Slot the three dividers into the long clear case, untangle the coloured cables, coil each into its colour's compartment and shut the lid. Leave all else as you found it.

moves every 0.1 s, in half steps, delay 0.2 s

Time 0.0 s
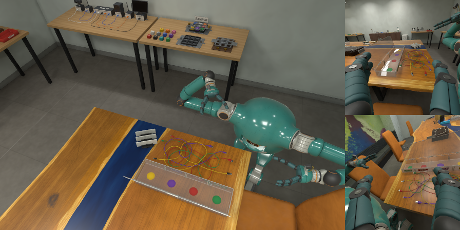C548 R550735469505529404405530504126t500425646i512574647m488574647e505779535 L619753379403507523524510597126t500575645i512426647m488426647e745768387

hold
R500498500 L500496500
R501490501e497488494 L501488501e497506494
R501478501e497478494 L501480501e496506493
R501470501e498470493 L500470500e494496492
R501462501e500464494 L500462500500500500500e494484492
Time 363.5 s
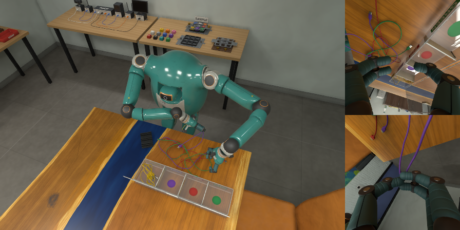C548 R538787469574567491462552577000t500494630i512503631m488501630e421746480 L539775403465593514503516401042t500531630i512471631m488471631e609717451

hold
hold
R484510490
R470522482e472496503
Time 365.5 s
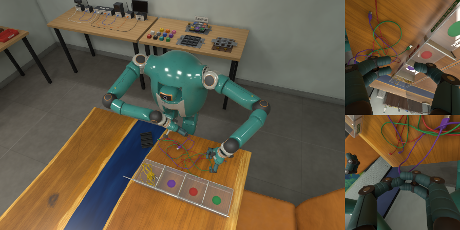C548 R507770449574567491462552577000t500494630i512503631m488501630e395723482 L539775403465593514503516401042t500531630i512471631m488471631e609717451

R487458487
R491462492
R496462493
R496464496
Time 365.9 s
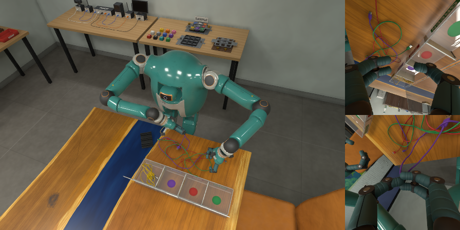C548 R504761447574567491463552577000t500494630i512503631m488501630e393718483 L539775403465593514503516401042t500531630i512471631m488471631e609717451

R496468496
R497472497
R499484499
hold
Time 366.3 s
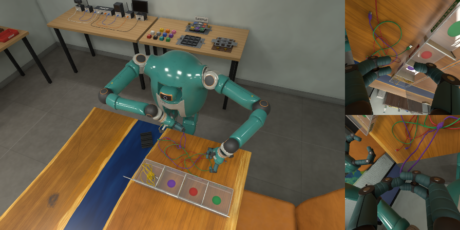C548 R503754446574567491463552577000t500494630i512503631m488501630e393714482 L539775403465593514503516401042t500531630i512471631m488471631e609717451

hold
hold
hold
hold
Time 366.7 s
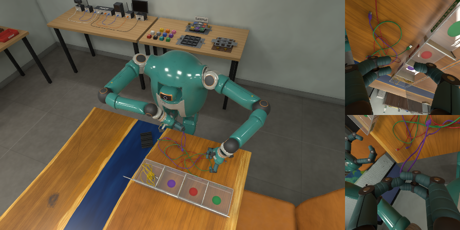C548 R503753446574567491463552577000t500494630i512503631m488501630e393714482 L539775403465593514503516401042t500531630i512471631m488471631e609717451

hold
hold
hold
hold
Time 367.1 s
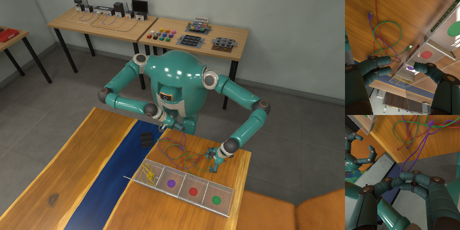C548 R503753446574567491463552577000t500494630i512503631m488501630e393714482 L539775403465593514503516401042t500531630i512471631m488471631e609717451

hold
hold
hold
hold
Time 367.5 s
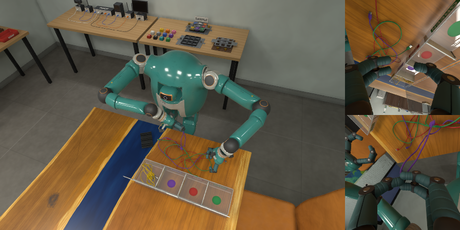C548 R503753446574567491463552577000t500494630i512503631m488501630e393714482 L539775403465593514503516401042t500531630i512471631m488471631e609717451

hold
hold
hold
R514504520
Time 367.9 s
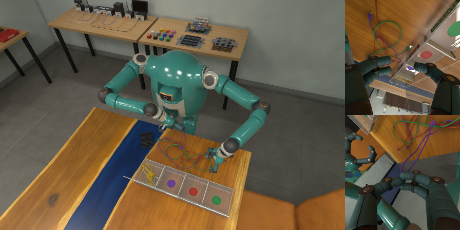C548 R503753446574567491463552577000t500494630i512503631m488501630e393714482 L539775403465593514503516401042t500531630i512471631m488471631e609717451

R529508539e511488491
R539512552e517486486 L500500500
R542512555e522492486
R546514556
